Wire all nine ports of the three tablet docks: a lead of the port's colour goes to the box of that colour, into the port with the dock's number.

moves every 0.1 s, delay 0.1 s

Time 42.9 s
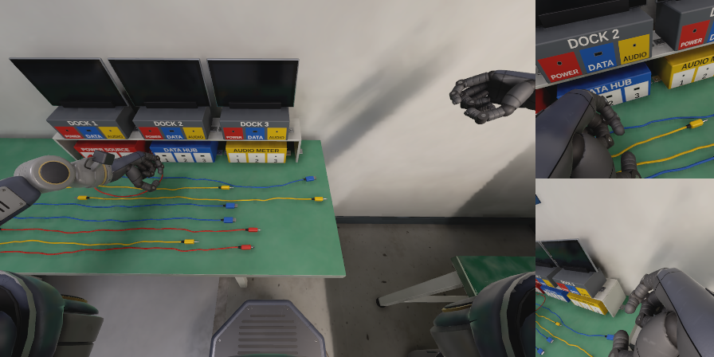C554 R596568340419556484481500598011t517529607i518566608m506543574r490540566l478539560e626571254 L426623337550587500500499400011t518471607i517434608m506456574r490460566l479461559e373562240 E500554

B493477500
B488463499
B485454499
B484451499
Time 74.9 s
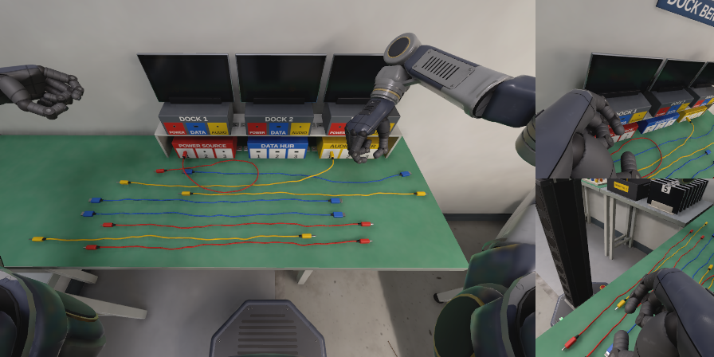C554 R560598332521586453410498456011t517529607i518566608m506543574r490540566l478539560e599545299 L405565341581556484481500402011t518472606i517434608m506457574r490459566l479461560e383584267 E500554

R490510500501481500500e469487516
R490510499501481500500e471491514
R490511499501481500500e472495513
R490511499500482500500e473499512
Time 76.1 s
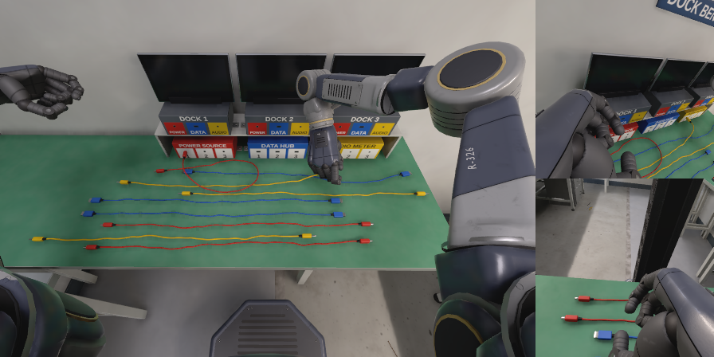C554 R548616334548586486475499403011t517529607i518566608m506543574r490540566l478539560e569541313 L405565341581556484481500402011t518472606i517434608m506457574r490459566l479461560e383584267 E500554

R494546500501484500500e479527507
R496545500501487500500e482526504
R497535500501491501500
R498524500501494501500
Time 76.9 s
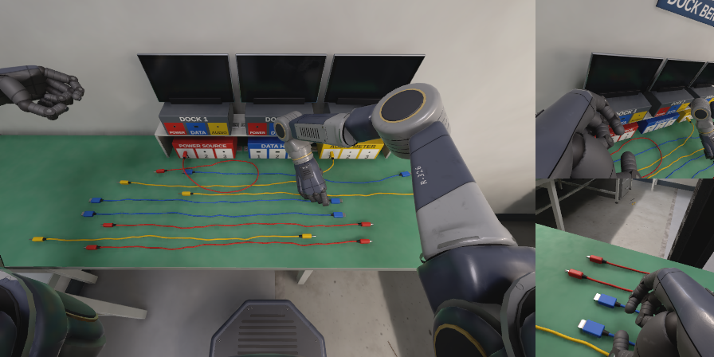C554 R545641335550587500501500400011t517529607i518566608m506543574r490540566l478539560e558556316 L405566341581556484481500402011t518472606i517434608m506457574r490459566l479461560e383584267 E500554

Re502503500
Re506509500 Le500500501
Re509514499
Re508515499
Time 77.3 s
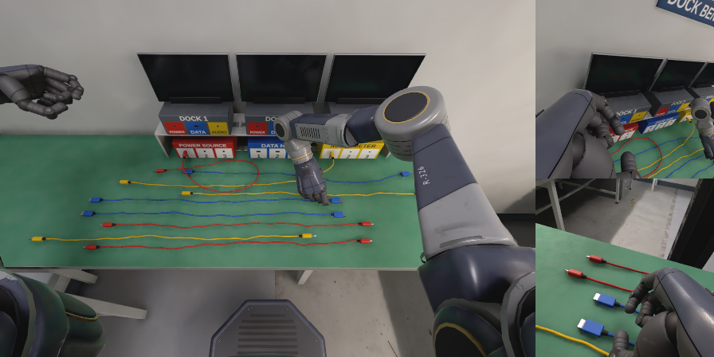C554 R545640335550587500501500400011t517529607i518566608m506543574r490540566l478539560e559557316 L405565341581556484481500402011t518472606i517434608m506457574r490459566l479461560e383584267 E500554

Re508516498
R501498498501502500500
R501495494500505500500
R500490491500509500500
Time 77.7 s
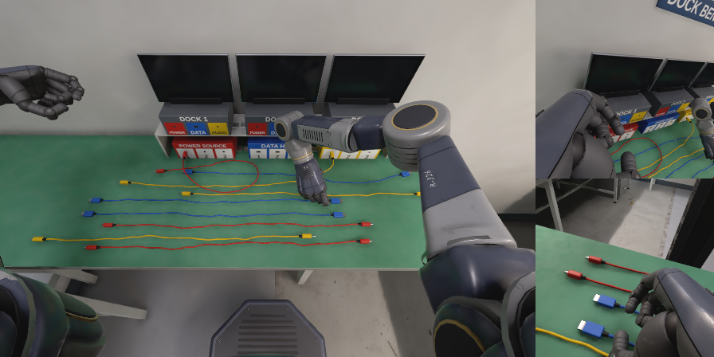C554 R545640335550587499499500400011t517529607i518566608m506543574r490540566l478539560e563563315 L405566341581556484481500402011t518472606i517434608m506457574r490459566l479461560e383584267 E500554

R501485488500514500500
R502482486500517500500
R504482485500519500500
R507481486500519500500e526490493
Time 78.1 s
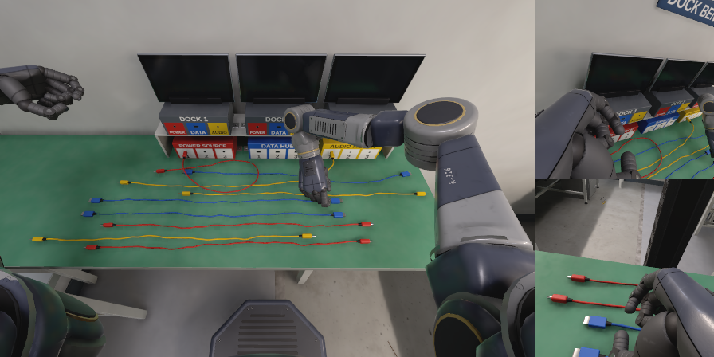C554 R545634330549586490481500402011t517529607i518566608m506543574r490540566l478539560e571560314 L405566341581556484481500402011t518472606i517434608m506457574r490459566l479461560e383584267 E500554

R511481487500519500500e528487491
R515481488500519500500e530489488 Le500498501
R518481489500519500500e531489486
R520482489500519500500e532489483
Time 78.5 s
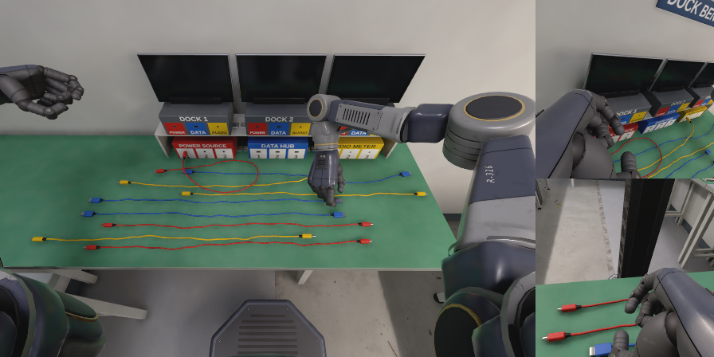C554 R550625323544586475450501413011t517529607i518566608m506543574r490540566l478539560e583555310 L405565341581556484481500402011t518472606i517434608m506457574r490459566l479461560e383584267 E500554

R520481489500519501500e532490481
R520481489500519501500e531490479
R521482489500519500500e529489477
R521482489500519500500e527489476
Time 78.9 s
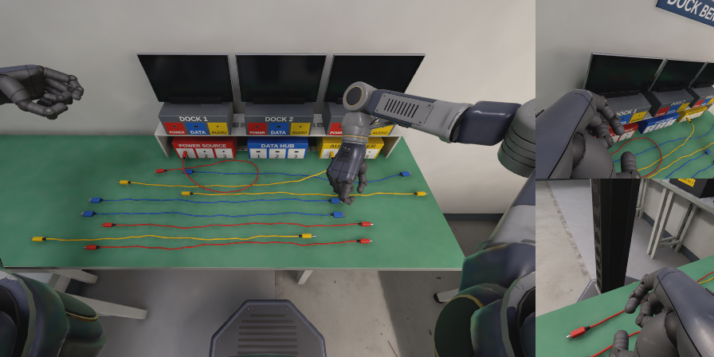C554 R558617319534587464427501431011t517529607i518566608m506543574r490540566l478539560e598550301 L405565341581556484481500402011t518472606i517434608m506457574r490459566l479461560e383584267 E500554

R520481488499519500500e526490474
R520481488499519500500e525492472
R520482489500519500500e524496471
R520482489500519500500e522493469
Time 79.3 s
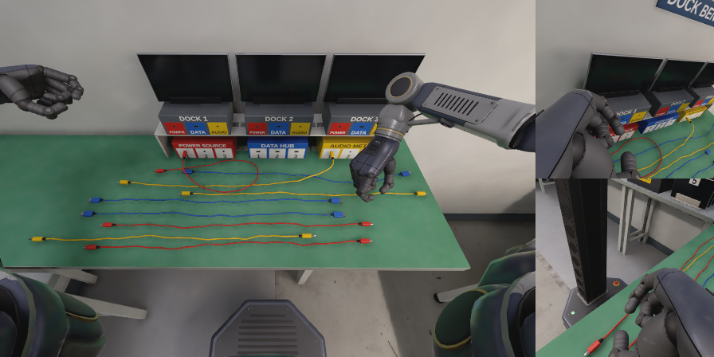C554 R565610314524587456412500452011t517529607i518566608m506543574r490540566l478539560e610545289 L405565341581556484481500402011t518472606i517434608m506457574r490459566l479461560e383584267 E500554

R520481488500519500500e519490468
R520481489500519500500e519498466
R519482492499519501500e516504470
R518483496498518501500
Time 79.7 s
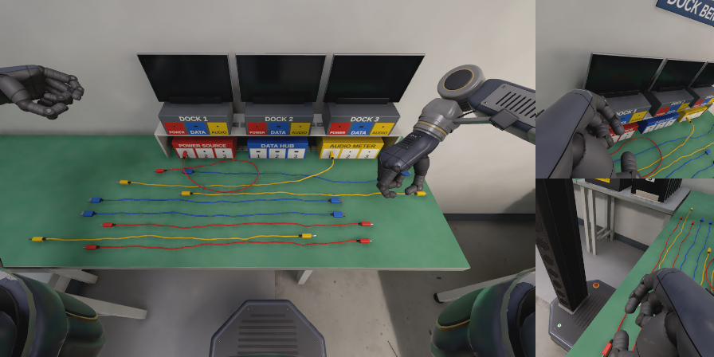C554 R574601309509587451401500483011t517529607i518566608m506543574r490540566l478539560e619543274 L405565341581556484481500402011t518472606i517434608m506457574r490459566l479461560e383584267 E500554

R516484500498518501500
R515484503497519502500
R514484506496519503500
R512485509496518503500e502498493
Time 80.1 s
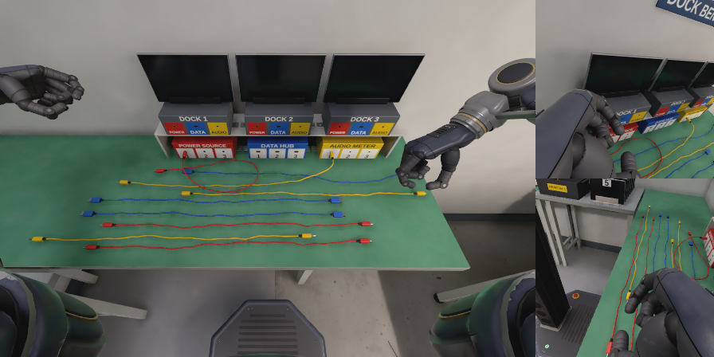C554 R580593310492585447401497512011t517529607i518566608m506543574r490540566l478539560e623542263 L405565341581556484481500402011t518472606i517434608m506457574r490459566l479461560e383584267 E500554

R511486513495517503500e501502496
R510487515495517504500e502510498
R510487515495518505500e504517497
R510487514495518504500e504518495
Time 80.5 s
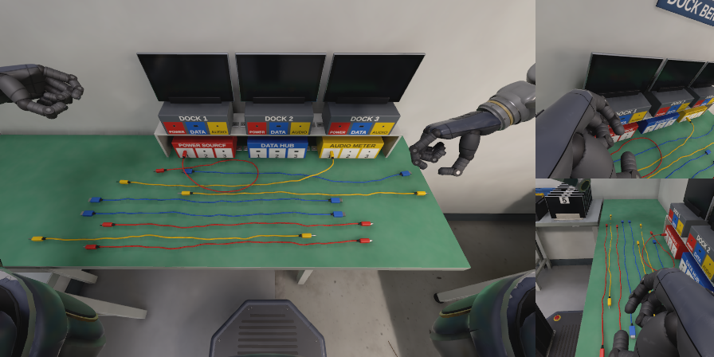C554 R584587316472580446408494538011t517529607i518566608m506543574r490540566l478539560e624543261 L405565341581556484481500402011t518472606i517434608m506457574r490459566l479461560e383584267 E500554

R510487514495518504500e503518496
R510487514495518504500e502515496
R509487515495518504500e502516498
R509486514495517504500e501513496
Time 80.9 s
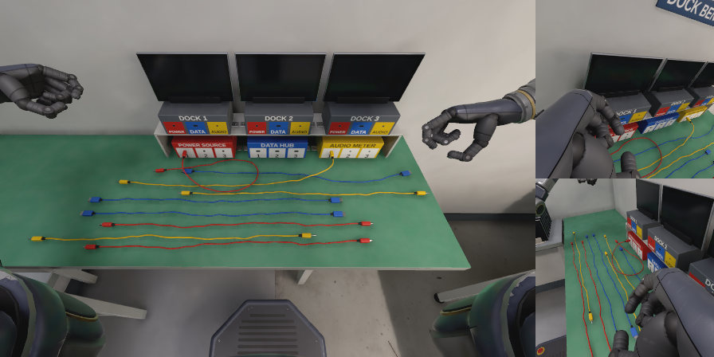C554 R588581323453573451422492562011t517529607i518566608m506543574r490540566l478539560e626550258 L405565341581556484481500402011t518472606i517434608m506457574r490459566l479461560e383583267 E500554

R510487514495517504500e501512497
R510486514496518504500e502511496
R509486514496518504500e501508495
R509488513495518504500e501509495 Le501502501
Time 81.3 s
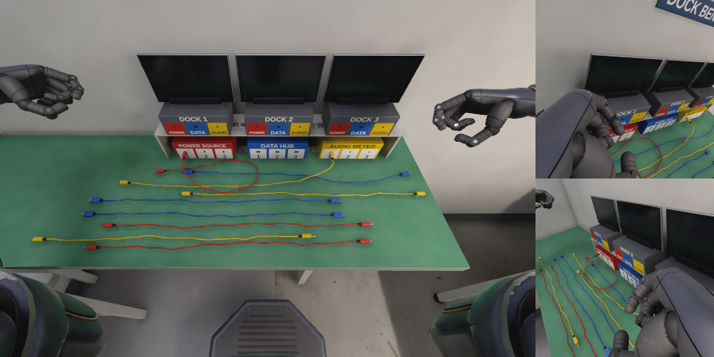C554 R591575330437566460442493581011t517529607i518566608m506543574r490540566l478539560e627556256 L405565341581556484481500402011t518472606i517434608m506457574r490459566l479461560e383584267 E500554

R509486513495518504500e501509496
R508487513495517504500e500509495
R508488512496516504500e500508495
R507489510496515503500e501504497
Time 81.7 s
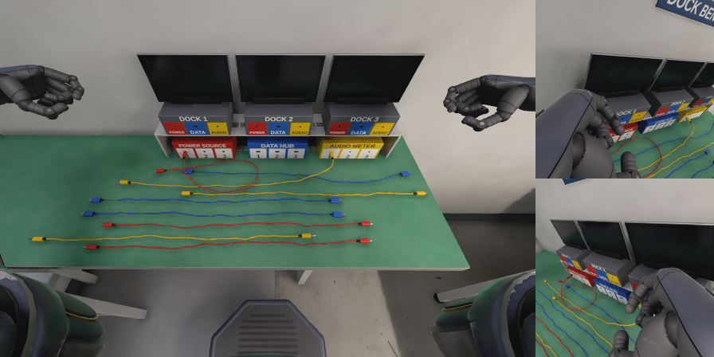C554 R594570336425560472463497593011t517529607i518566608m506543574r490540566l478539560e627560254 L405565341581556484481500402011t518472606i517434608m506457574r490459566l479461560e383584267 E500554

R505492507497511502500
R503493505499507502500
hold
R500500499500501500500
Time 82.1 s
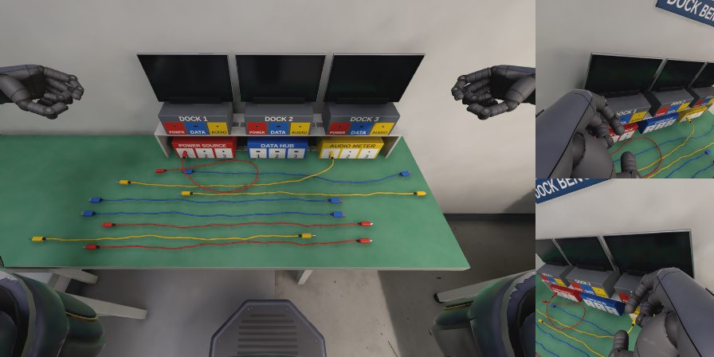C554 R597566341419556484480500598011t517529607i518566608m506543574r490540566l478539560e627561252 L405565341581556484481500402011t518472606i517434608m506457574r490459566l479461560e383584267 E500554

hold
hold
B500499500
B500493500
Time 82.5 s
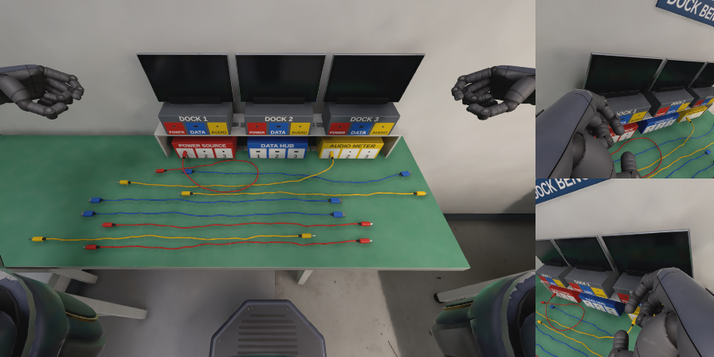C554 R597566341419556484481500598011t517529607i518566608m506543574r490540566l478539560e627561252 L405565341581556484481500402011t518472606i517434608m506457574r490459566l479461560e383584267 E500554

R500499499 B499485500
B499476500
B498467500
B498459500
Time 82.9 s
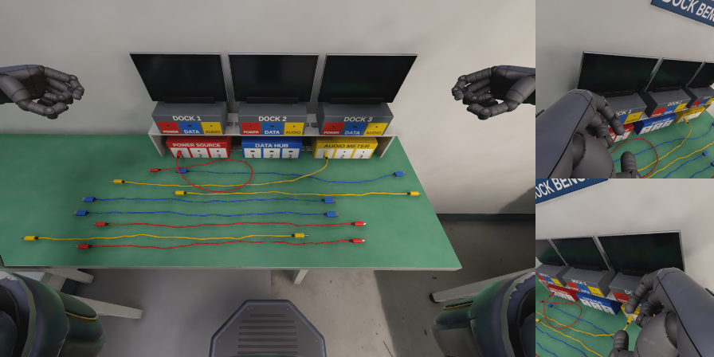C554 R597565341419556484481500598011t517529607i518566608m506543574r490540566l478539560e627561252 L405565341582556484481500402011t518472606i517434608m506457574r490459566l479461560e382584267 E500554

B498452500
B498447500
B497442500
B497438500
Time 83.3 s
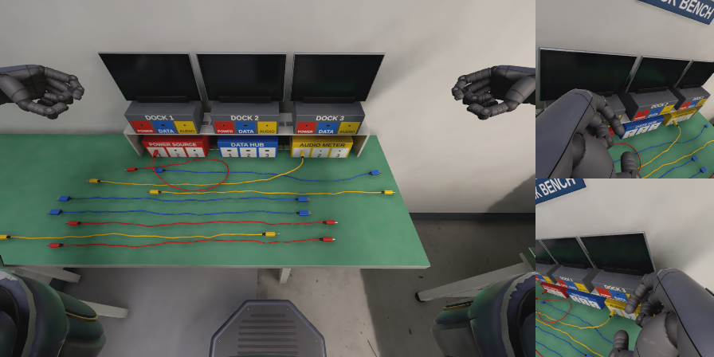C554 R597566341419556484481500598011t517529607i518566608m506543574r490540566l478539560e628561252 L405565341581556484481500402011t518472606i517434608m506457574r490459566l479461560e383584267 E500554

B497434500
B497433501
B497432501
B497433500
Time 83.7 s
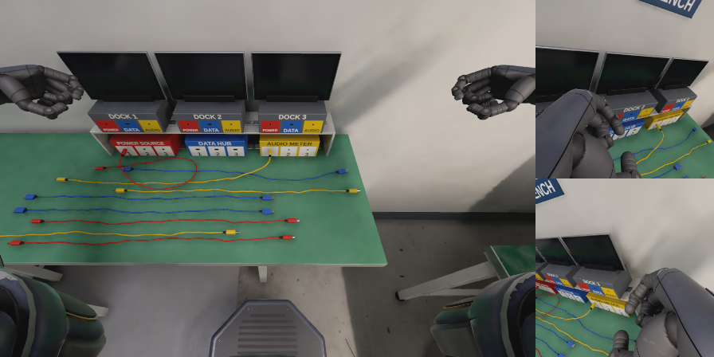C554 R596566341419556484481500598011t517529607i518566608m506543574r490540566l478539560e623561252 L405565341581556484481500402011t518472606i517434608m506457574r490459566l479461560e379584268 E500554

B497434500
B497438500
B497442500
B497447500
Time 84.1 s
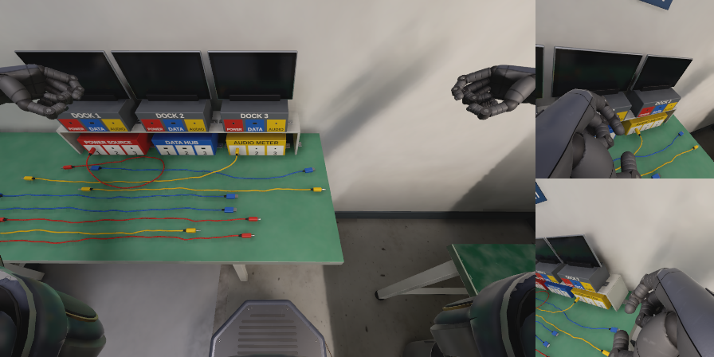C554 R596566341419556484481500598011t517529607i518566608m506543574r490540566l478539560e623561252 L405565341581556484481500402011t518472606i517434608m506457574r490459566l479461560e379584267 E500554

B498452500
B498459500
B499467500
B499476500
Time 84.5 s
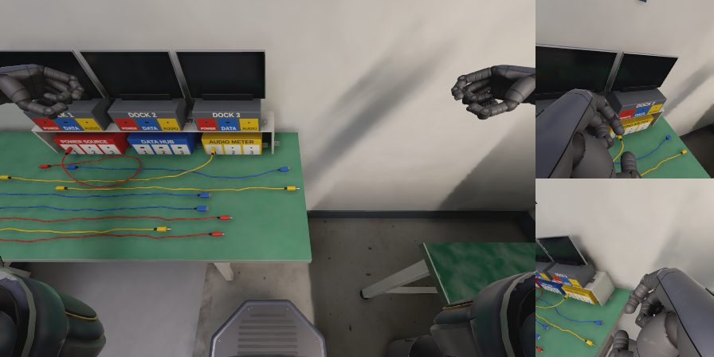C554 R596566341419556484481500598011t517529607i518566608m506543574r490540566l478539560e624561252 L405565341581556484481500402011t518472606i517434608m506457574r490459566l479461560e380584267 E500554

B499484500
B499493500
hold
hold
